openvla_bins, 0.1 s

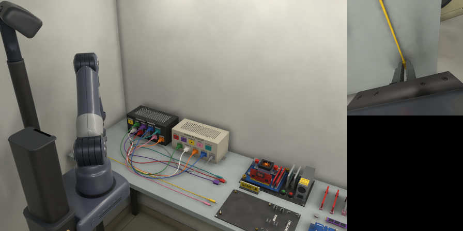R -426 178 1768, -21 78 59, -54 41 -74, 9. Base. Camera 1825, -1 -88 -48

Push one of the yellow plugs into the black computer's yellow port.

128 119 123 128 140 135 0 128 128 128
